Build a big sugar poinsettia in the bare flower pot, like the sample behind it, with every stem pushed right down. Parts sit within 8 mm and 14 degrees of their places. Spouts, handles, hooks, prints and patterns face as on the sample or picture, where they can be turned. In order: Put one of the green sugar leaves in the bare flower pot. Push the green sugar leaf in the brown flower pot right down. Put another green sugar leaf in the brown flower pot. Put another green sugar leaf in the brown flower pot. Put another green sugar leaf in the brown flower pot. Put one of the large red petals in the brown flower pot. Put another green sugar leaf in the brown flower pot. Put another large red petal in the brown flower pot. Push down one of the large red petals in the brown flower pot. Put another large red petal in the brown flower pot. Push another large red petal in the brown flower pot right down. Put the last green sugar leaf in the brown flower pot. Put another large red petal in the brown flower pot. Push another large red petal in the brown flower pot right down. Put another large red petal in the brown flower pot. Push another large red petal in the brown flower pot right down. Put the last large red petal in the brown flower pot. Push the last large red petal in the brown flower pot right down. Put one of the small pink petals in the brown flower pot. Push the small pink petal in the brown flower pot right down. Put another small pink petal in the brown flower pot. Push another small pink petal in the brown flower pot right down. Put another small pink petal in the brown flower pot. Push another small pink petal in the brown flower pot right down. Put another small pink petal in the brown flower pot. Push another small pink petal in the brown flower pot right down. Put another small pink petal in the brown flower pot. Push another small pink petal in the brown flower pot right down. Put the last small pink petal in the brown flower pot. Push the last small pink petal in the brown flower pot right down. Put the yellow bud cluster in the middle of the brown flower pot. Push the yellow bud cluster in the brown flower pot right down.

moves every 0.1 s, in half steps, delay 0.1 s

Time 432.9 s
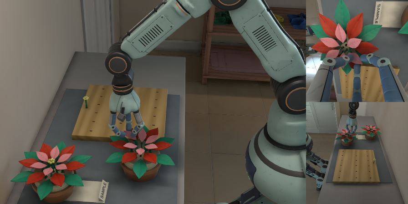C536 R487707499509599495415510552018t500483645i514508645m486508645e549591502

R505506498t500497502i503502502m496502502
R505508498t500496502m497502501
R506508496t500495502i504501501m496502501
R508506496504500506500t500495502i502500501
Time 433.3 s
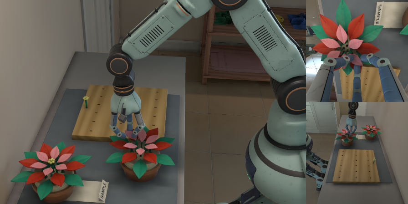C536 R488708499509599494415511552022t500482646i516510646m483510647e549591502

R508504495507500511500m499500500
R506504496505500508500m501499500
R503506499502500505500t500499500i499500500
R503508499502500505500
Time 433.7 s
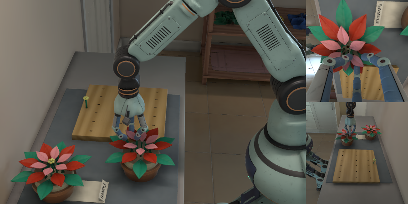C536 R489708498504600498415504552026t500479647i518510647m482510647e552589501

R505508498504500508500
R503508497504500508500t500499501
R500508500503500503500t500499501
R497510503499500496500
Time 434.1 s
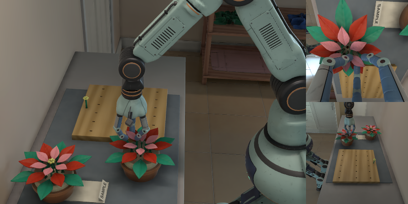C536 R490708498499600499415500552024t500480646i517510647m482510647e554588501

R494512504495500492500i500500499
R494514504
hold
R503512499504500506500t500498502
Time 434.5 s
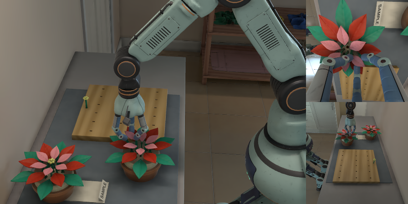C536 R489709498503600497415505552024t500481646i518510647m482510647e552589501

R506512496507500509500
R505512498506500506500i499499500
R500512500t500496502m501499499
Rm502499499
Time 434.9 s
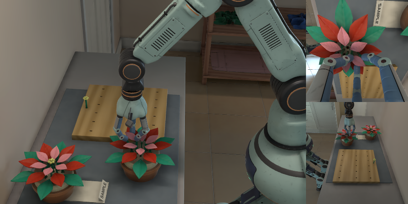C536 R490709498499600500415500552024t500482646i518511647m482510647e553588501

Rt500495503i498499500
hold
hold
R500510500501500503500t500496502
R501512498502500505500i499499499m500501500
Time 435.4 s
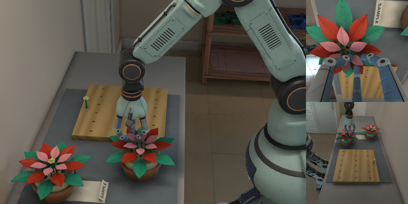C536 R490709498499600500415500552023t500481647i517510647m483510647e553588501

Rt500495502i500500499m500501500
R497512501502500501500m499500500
R494514504498500493500m500499500
R492516505495500490500t500496501
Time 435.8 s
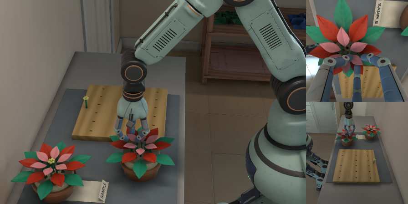C536 R490710498498600500415498552024t500480647i517510646m483510647e554588500

R494518506496500494500
Ri500500501
R503514499504500506500
R506514496509500512500t500498502
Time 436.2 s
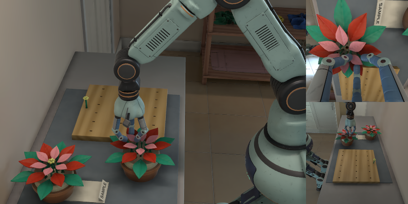C536 R489710498503600497415504552024t500479646i517510646m483509647e551590501

hold
R501514498
R495518502498502495500
R492520505495502490500m501500500
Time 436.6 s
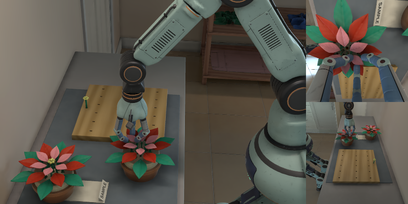C536 R490711498499600500415499552023t500481646i517510647m482510647e553589500

R494520506496500492500t500495503
R497518501500500500500
R503516497505500508500t500494503i500500499
R506516494507500511500
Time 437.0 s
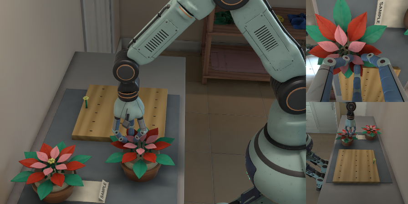C536 R489711498504600497415505552023t500482646i517510647m483510647e550591501

Rm501499499
R500516500500500500500t500491504
Rt500490505
Rt500490504
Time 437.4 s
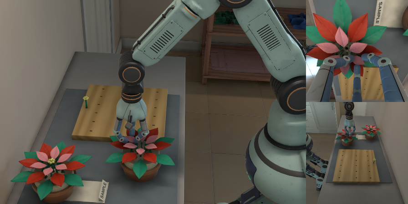C536 R490711498500600499415500552023t500483645i518510647m482510647e552589501

Rt500489504
Rt500489504i498499500
R500514500
R503514499504500506500t500489505
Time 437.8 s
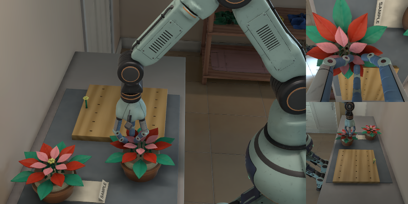C536 R489712498500600499415501552023t500482646i518510646m482510647e552589501

R506512496507500509500t500489504m502499499
R506512496506500506500
Rt500491503
R499510502500500500500t500493503i500501500m501500500
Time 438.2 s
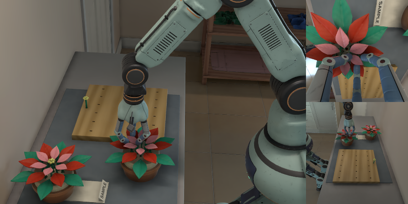C536 R490712498496600502415496552025t500478648i517509647m483509646e553588500

R497510503498500495500t500495502
Rt500496501i501500500
Rt500498501m500500501
Rt500499501
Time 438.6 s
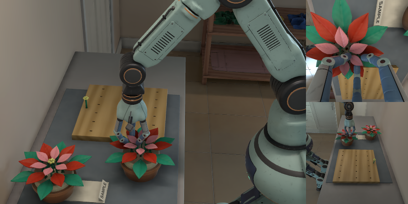C536 R490712498499600501415499552026t500475648i516510647m484510646e552589500

Rt500500501m499500500
Rt500494500i505503500m495503500
R497506501t500492500i506504500m494503500
R497502501i506504500m495503500
R499498502t500494500i506504501m496502500
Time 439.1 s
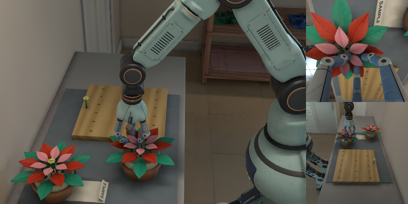C536 R490712498499600501415499552031t500474647i519510646m481511646e552589500

R499494502
R497486501t500500499i502501500m499501500
R497482501t500504499i499500500
R497488501t500505499
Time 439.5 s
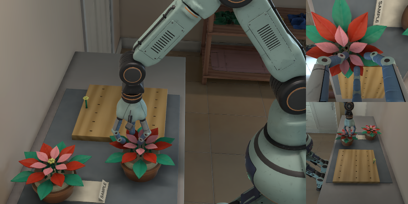C536 R489711498498600501415498552042t500469647i524514647m477513647e553589500

R500496500
R500500500i499499500
hold
R500496500t500505500i496497500m504498500
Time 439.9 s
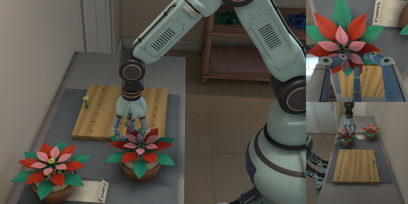C536 R489709498498600501415498552037t500473646i523513647m477513647e554588500

R499480504
R491464512t500505500i496498500m504497500
R470476547498496499500t500505498i493496497m507496497
R448496583498494499500t500501500i499500500m501499500
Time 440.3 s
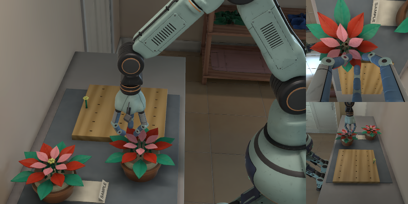C536 R488704500498600501415498552028t500479646i519511646m481511647e555587501

R435514604501492498500t500505498i493496497m507496497
R433520608501492498500t500498501i501501501m499501501
R433522610500492500500t500498501i502501501m498501501
R432522611502492501500
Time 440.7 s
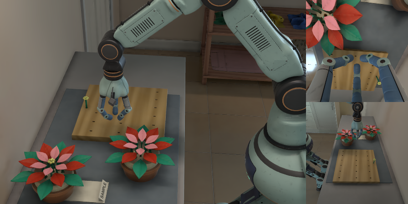C536 R473707522500600500412500547020t500481646i515509645m485509645e546594509

R433522610502492501500
R431522609502492501500
R431522609502492501500
R434522606502492501500
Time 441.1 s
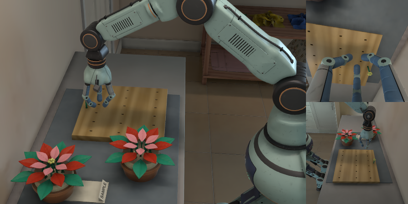C536 R458711546500600500409500541026t500479646i518510646m482510646e534610520

R440520595499494502500
R449518582499494502500
R464518557502496501500
R476518536
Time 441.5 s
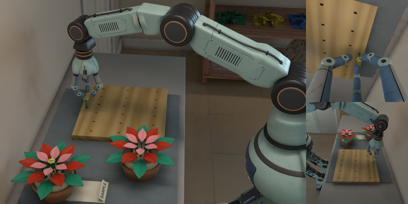C536 R446715565501600499407501537026t500479646i518510646m482510646e524633532

R488510517
hold
hold
hold
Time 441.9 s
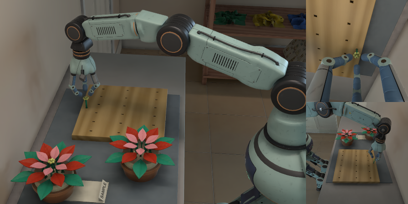C536 R444717568500600500407500537026t500479646i518510646m482510646e522642535

R499510497
R501520498
R503528499
R502528501500502500500
